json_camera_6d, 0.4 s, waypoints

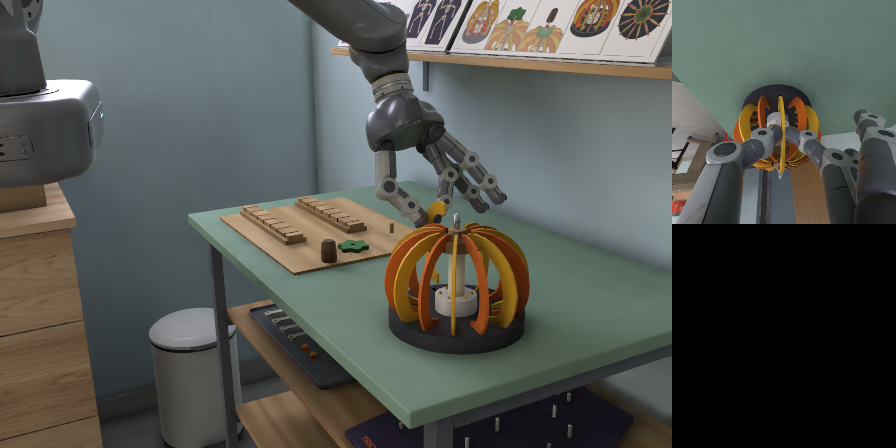R 133 -19 1018, 25 96 -14, 94 -21 25, 0, tips 0 -13 176, 30 99 175, 0 9 178, -30 99 175. Base. Camera 414, -3 -96 -29
{"arm": {"position": [0.133, -0.019, 1.018], "rotation": [-0.210, 0.196, 0.958, 0.944, -0.213, 0.250], "gripper": 0.000, "thumb": [0.000, -0.013, 0.176], "index": [0.030, 0.099, 0.175], "middle": [0.000, 0.009, 0.178], "ring": [-0.030, 0.099, 0.175]}, "base": [0.000, 0.000, 0.000]}

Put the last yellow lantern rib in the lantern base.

{"arm": {"position": [0.136, -0.010, 1.011], "rotation": [-0.211, 0.197, 0.957, 0.943, -0.216, 0.253], "gripper": 0.000, "thumb": [0.000, -0.008, 0.173], "index": [0.030, 0.099, 0.175], "middle": [0.000, 0.000, 0.173], "ring": [-0.030, 0.099, 0.175]}, "base": [0.001, 0.000, 0.000]}
